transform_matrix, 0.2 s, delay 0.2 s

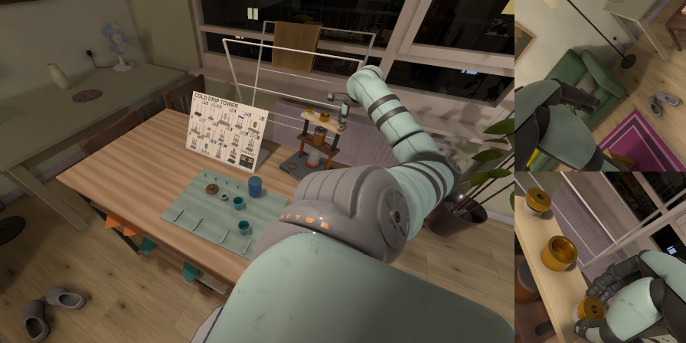R 55 -794 284, 1 1 -100, 14 -99 -1, 25, tips 12 18 104, 20 54 105, 5 57 105. L 460 318 527, 0 0 -100, -100 0 0, 81, tips 13 10 103, 18 -89 104, 3 -90 105. Base. Head -63 46. Camera 29 -73 699, 31 -62 -72, -89 -46 0
right matrix: 0.990 0.144 0.005 0.055 0.144 -0.990 0.007 -0.794 0.006 -0.006 -1.000 0.284; gripper: 0.025; thumb: 0.012 0.018 0.104; index: 0.020 0.054 0.105; middle: 0.005 0.057 0.105
left matrix: 0.001 -1.000 0.003 0.460 -1.000 -0.001 0.002 0.318 -0.002 -0.003 -1.000 0.527; gripper: 0.081; thumb: 0.013 0.010 0.103; index: 0.018 -0.089 0.104; middle: 0.003 -0.090 0.105
base: 0.000 0.000 0.000
head: -1.098 0.800

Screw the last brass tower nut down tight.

right matrix: 0.765 -0.644 0.006 0.055 -0.644 -0.765 0.001 -0.795 0.004 -0.004 -1.000 0.284; gripper: 0.006; thumb: 0.014 0.031 0.101; index: 0.019 0.048 0.103; middle: 0.005 0.048 0.102
left matrix: 0.001 -1.000 0.003 0.460 -1.000 -0.001 0.002 0.317 -0.002 -0.003 -1.000 0.527
head: -1.096 0.799
